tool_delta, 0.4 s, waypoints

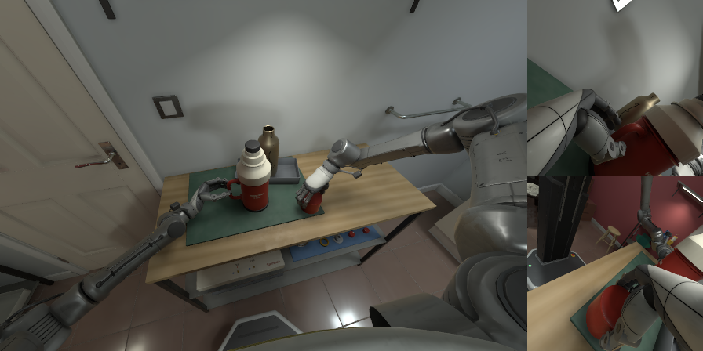R 204 599 438, 0 100 0, -87 0 -49, 81, tips 11 3 134, 25 99 136, 6 102 136, -11 100 131. L -143 535 449, 98 1 20, 20 0 -98, 30, tips 15 -28 134, 25 -73 135, 7 -74 135, -12 -74 131. Base. Head -11 46. Camera 1498, 0 72 70, 100 0 0

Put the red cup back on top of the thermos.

R499500505500500500481t501522500i499488501m500492500r500494500 L500500500500500500501t500500500i500500500m500500500r500501500 B500500500 E500500
